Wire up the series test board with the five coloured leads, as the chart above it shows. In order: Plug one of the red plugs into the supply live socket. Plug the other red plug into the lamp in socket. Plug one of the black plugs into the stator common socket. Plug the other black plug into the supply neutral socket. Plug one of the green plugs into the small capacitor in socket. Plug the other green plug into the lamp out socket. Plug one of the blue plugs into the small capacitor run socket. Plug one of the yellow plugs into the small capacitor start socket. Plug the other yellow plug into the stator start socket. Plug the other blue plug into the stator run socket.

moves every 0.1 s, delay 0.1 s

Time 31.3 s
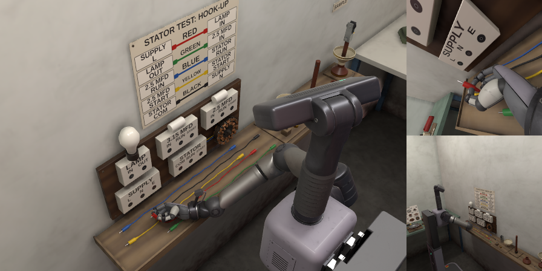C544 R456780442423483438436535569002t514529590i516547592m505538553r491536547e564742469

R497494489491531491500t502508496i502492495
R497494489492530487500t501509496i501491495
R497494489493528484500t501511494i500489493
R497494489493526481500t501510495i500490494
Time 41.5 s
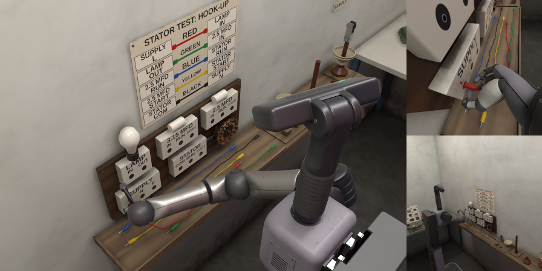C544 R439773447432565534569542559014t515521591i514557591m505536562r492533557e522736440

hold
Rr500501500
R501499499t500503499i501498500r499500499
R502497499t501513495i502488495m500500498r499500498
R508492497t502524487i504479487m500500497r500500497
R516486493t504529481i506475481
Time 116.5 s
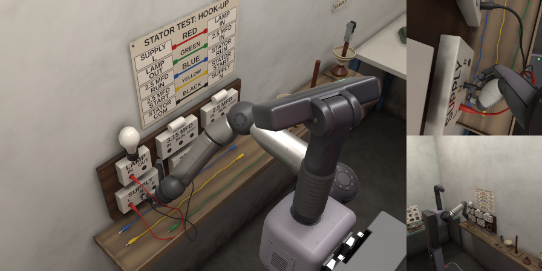C544 R448773456412545514547581534002t514529590i515551591m505536558r491535551e525682452

Rt500494501m500501503r500499506
Rt500499500i500501500r500500505
hold
hold
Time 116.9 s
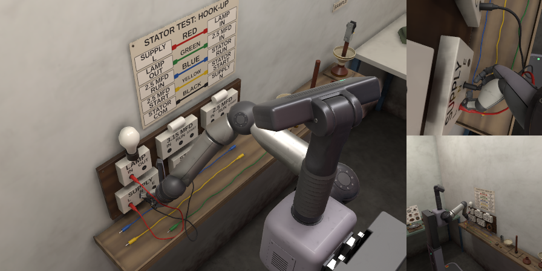C544 R448773456412545514547581534014t514521590i514558591m505537562r492533557e525682452

hold
R501499500t500503499i500498499r500500499
R503497501t501513495i502488495m500500498r500500498
R509493503t503523488i505479487m500500497r500500497
R515489506t504528482i506475482
R526481510t500495503i499503504m500500502r500500499e520476508
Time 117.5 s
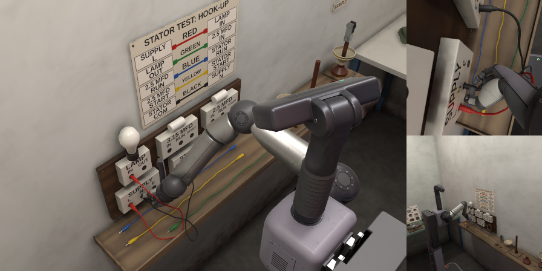C544 R449772457412545514547581534000t515535585i517545585m505537560r492534555e527680453

R537475515502499500500t499490505i498509506m500500502r500500501
R548471520506495497500i498509506
R556471523512491493500m500500501
R562472526518487488500t500497501
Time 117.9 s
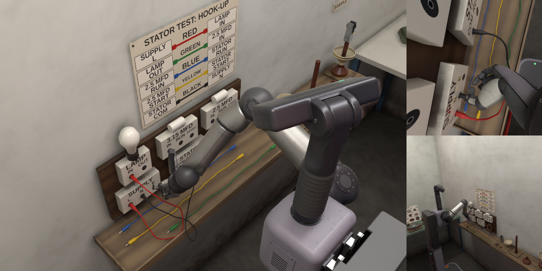C544 R462764462412546513547579539006t515526589i515553591m506537562r492534555e538668456

R565474526522483484500t500499501
R566475527524481482500
R566477527524480480500
R562481528523480479500
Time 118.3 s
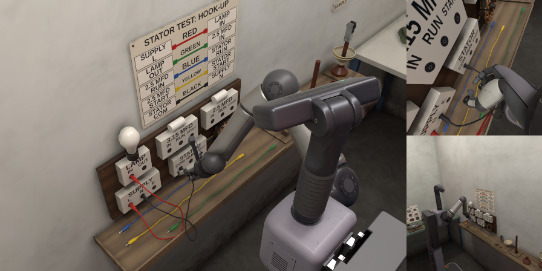C544 R484755471419558509549558565008t514525591i515554592m506537562r492534556e551655453

R557486529522479478500e522475480
R550492529520479477500
R545497530519479476500
R540501530518479476500
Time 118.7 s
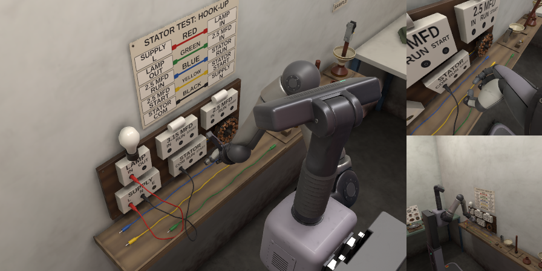C544 R502752480431572508542531586008t514525591i515554592m506537562r492534556e556649449

R536505531517478475500
R534507531515478475500
R532509530514478474500
R532509530513479473500
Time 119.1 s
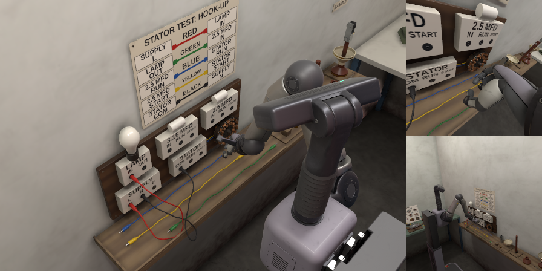C544 R516753491453588509522503597008t514525591i515554592m506537562r492534556e557648447

R531510530513479473500
R532510530511479472500
R531510530510479472500
R532510530509479471500
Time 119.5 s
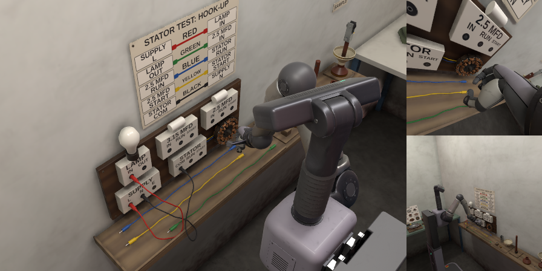C544 R529758503483597514491484598008t514525591i515554592m506537562r492534556e552651449

R532511529509480471500
R532513530508480470500
R533517530506480470500
R534522531505481470500
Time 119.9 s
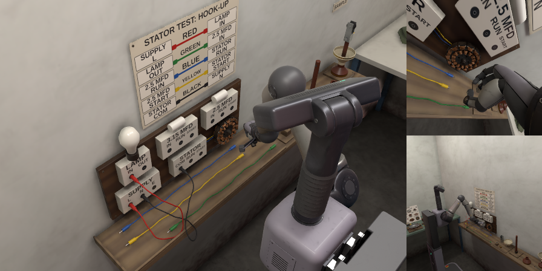C544 R539761512508597522466482592008t514525591i515554592m506537562r492534556e548655452

R535528531504482471500
R533532530504485474500
R531535527503487478500
R528536524502490481500
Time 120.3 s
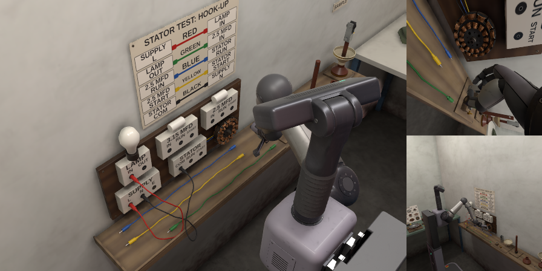C544 R553771525537587533441495580008t514525591i515554592m506537562r492534556e541670460

R526536521501491484500
R523533518501493486500
R519528515501494489500
R514520511501495491500
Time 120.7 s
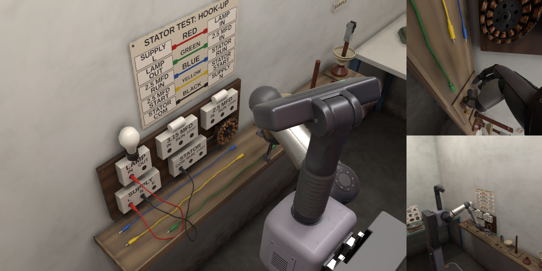C544 R562782532548579537433505574008t514525591i515554592m506537562r492534556e539681465

R509512507
R505506503500498497500
hold
hold
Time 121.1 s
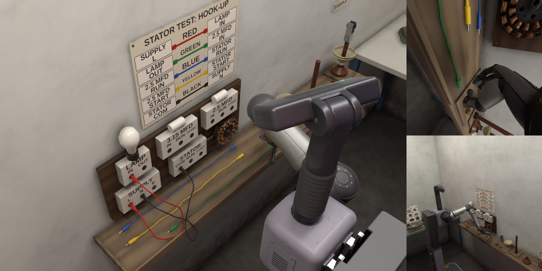C544 R566788535552575540431510571008t514525591i515554592m506537562r492534556e539689468

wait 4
R499502499501500500500
R499506500501501501500
R498513501502501502500
R498517502502501502500
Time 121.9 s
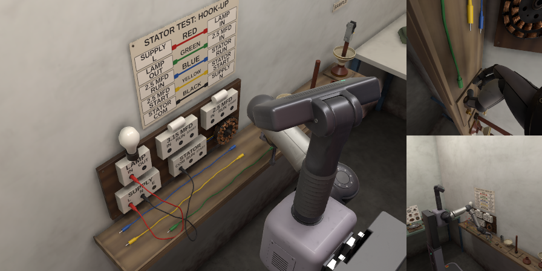C544 R566789536552575540431510571008t514525591i515554592m506537562r492534556e539691468

R499519502502500502500
R499516501
R499512500
R499507500
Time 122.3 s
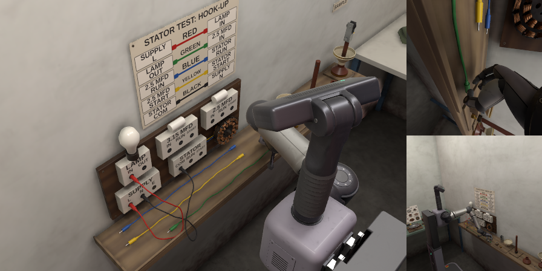C544 R565795536551575541431507572008t514525591i515554592m506537562r492534556e539696469

hold
hold
hold
Rt500504500i500496500
Rt500505500i501495500
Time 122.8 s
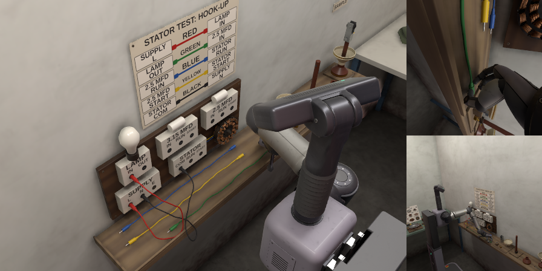C544 R565797537551575542431507572008t514525591i515554592m506537562r492534556e539698469

R500500499i501495500
Ri501495500
Rt500499499i500498499
R500500499t501504496i501493496m500500498r500500498
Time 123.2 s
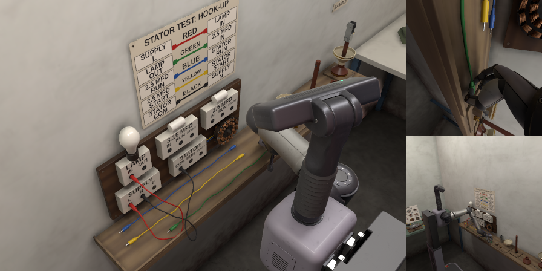C544 R565797537551575542431507572002t514528591i515550592m506537562r492534556e539698469

Rt502510494i502490493m500500497
Rt501511494i502490494r500500497
Rt501509496i502492496m500500497
Rt501507497i501493497r500500498
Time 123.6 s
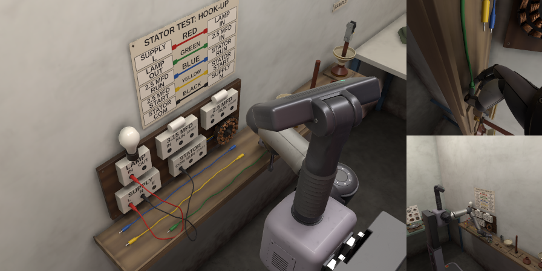C544 R565797537551575542431507572002t515528590i515548591m506537559r492534553e539698470

Rt501505498i501495498m500500497r500500498
Rt501506497i501493497r500500498
Rt501505498i501495498m500500497r500500498
Rt501506497i501494497r500500498
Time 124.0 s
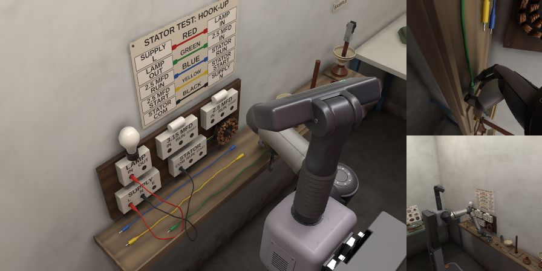C544 R565797537551575542431507572002t515528590i516548591m506537557r492534551e539698470

Rt501507497i501493496m500500498r500501498
Rt501506497i501494497m500500498r500501498
Rt501505498i501495498m500501498r500501498
R500499499t501506497i501494497
